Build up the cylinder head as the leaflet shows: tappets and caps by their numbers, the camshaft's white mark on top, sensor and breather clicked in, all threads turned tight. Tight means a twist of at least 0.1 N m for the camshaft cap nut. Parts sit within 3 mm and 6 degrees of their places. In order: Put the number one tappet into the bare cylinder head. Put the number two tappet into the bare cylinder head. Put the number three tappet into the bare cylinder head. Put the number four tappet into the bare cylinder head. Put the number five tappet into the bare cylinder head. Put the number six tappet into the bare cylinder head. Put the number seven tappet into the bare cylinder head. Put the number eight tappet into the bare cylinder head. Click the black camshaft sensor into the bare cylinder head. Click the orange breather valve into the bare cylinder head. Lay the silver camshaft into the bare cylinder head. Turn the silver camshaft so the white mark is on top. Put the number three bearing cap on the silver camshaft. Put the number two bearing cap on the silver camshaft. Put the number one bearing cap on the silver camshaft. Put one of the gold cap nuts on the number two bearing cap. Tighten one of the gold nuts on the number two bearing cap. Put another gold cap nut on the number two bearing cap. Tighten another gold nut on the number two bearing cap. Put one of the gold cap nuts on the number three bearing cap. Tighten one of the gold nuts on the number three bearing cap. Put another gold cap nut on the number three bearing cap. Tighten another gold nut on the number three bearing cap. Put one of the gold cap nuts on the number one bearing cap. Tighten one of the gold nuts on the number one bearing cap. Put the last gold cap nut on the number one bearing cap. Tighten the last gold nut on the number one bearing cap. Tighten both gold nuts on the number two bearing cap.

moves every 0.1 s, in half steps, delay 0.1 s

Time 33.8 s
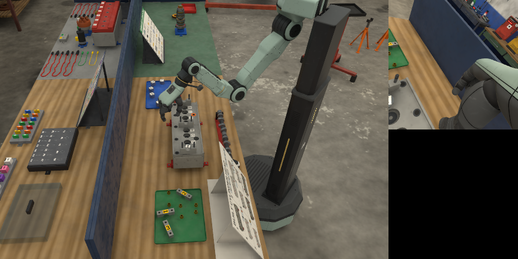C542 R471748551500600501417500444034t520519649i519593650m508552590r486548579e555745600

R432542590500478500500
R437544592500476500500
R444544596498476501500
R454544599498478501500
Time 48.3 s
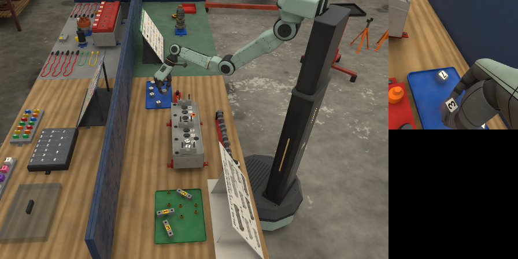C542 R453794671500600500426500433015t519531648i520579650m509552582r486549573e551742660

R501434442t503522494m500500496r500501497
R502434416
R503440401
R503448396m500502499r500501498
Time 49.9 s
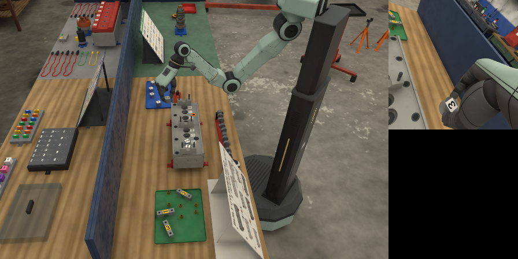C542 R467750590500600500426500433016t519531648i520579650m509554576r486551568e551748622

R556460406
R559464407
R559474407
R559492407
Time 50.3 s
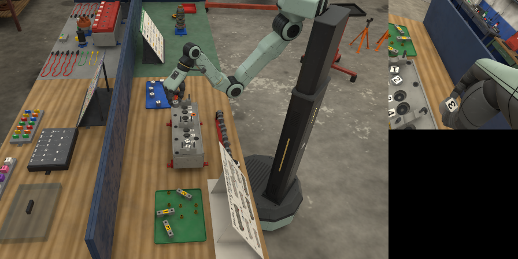C542 R479742569500600500426500433016t519531648i520579650m509554576r486551568e554747611

R552528418
R542562435
R524592463
R508602488
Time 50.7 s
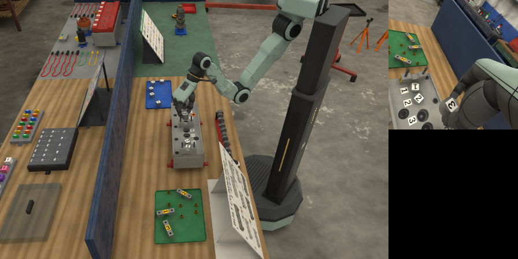C542 R490747551500600501426500433016t519531648i520579650m509554576r486551568e562751603

R501586502
R499558503
R501528502
R501510502
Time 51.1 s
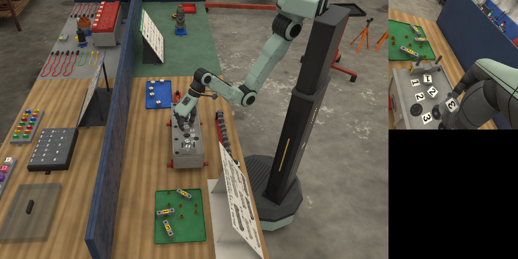C542 R491765549500600500426500433016t519531648i520579650m509554576r486551568e572757607

hold
hold
R500512500
R502526499
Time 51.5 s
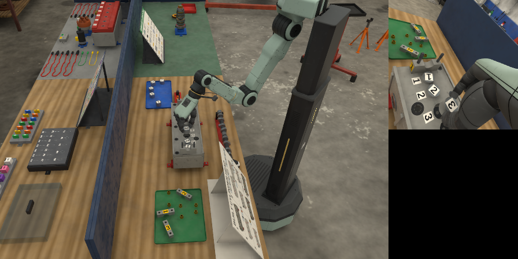C542 R492766549500600500426500433016t519531648i520579650m509554576r486551568e572758607

R504530499
R502524499
R501520502
R500516500
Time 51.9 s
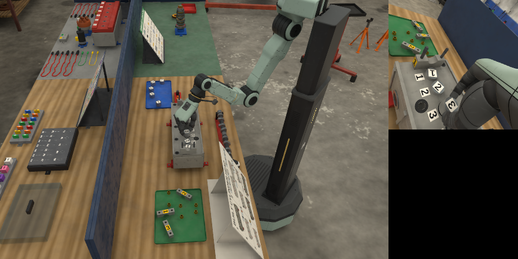C542 R492772549500600500426500433016t519531648i520579650m509554576r486551568e575759609

R500508500
hold
hold
Rt503517496i503484495r500501500
Rt501506499i501494499r500501500
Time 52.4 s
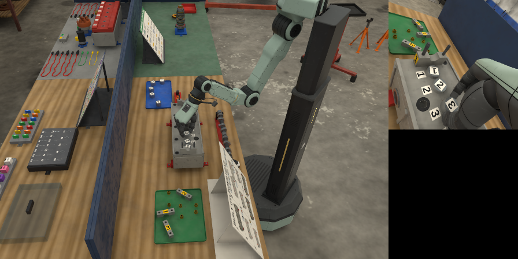C542 R492774549500600500426500433016t519531648i520579650m509554576r486551568e576760609

Rt500499500i500501500r500499500
R500500500500498500500r500499500
Rt500499500i500501500
hold
R500498500498502501500t500497500i500502500
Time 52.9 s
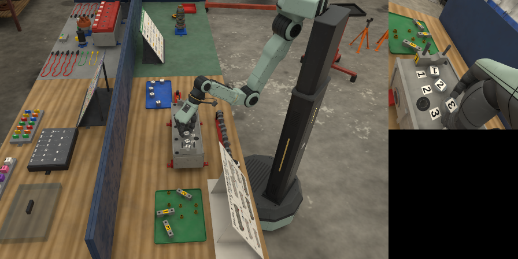C542 R492775549500600500427500432020t519529649i520581650m509554576r486551568e576760609

Rt500494500i499507500m500499504r500499503
Rt500492500i499509500m500500507r500499506
Rt500495500m499500507r500498509
Rt500497500m499500507r500498508
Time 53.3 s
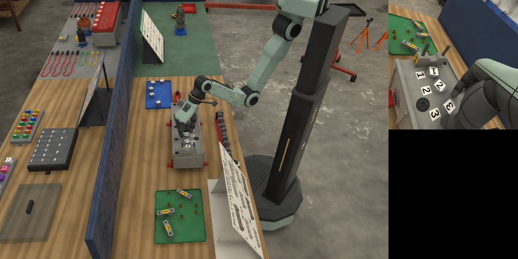C542 R492774549500600499426499433027t519524649i520587650m509553580r486550570e576760609

Rm499499506r500499506
R501492502t500499500i500501500
R501472502t500497500i500503500m500499503
R500442500m500500502r500500501
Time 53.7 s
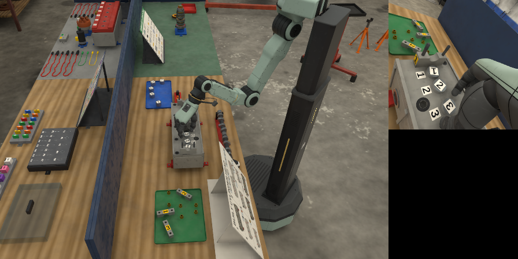C542 R492774549500600499426499433031t519522649i520591650m508553587r486548579e576760609

R500412500
R496396506503502501500
R484396519505508502500
R469416542508514503500
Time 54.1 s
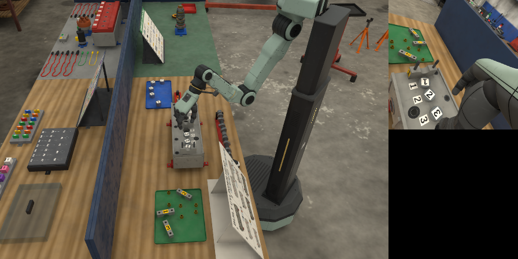C542 R491756549499600500426499433035t519519649i520593650m508553589r486548580e569755605

R451450568508516505500
R438486584508516505500
R432510590508514505500
R433524588508512503500
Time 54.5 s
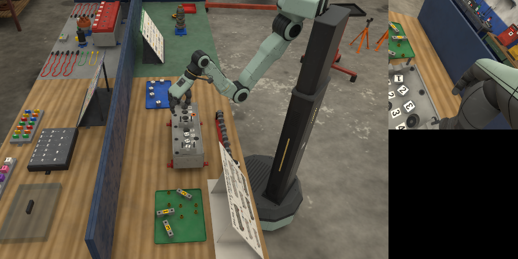C542 R481745563496600505419500442035t519519649i520593650m508553589r486548580e559750606

R436532586506512504500
R436538586507512506500
R439542587508512505500
R442542588508512503500
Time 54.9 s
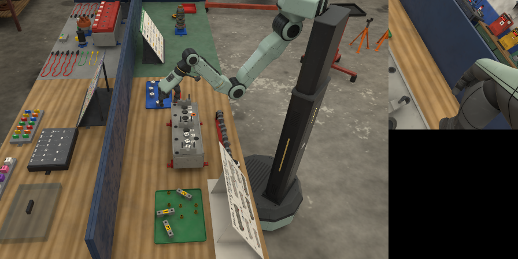C542 R466751582494599511414500450035t519519649i520593650m508553589r486548580e556750614

R444542590506510504500
R447542593507510506500
R453542595508512505500
R455540596508512505500
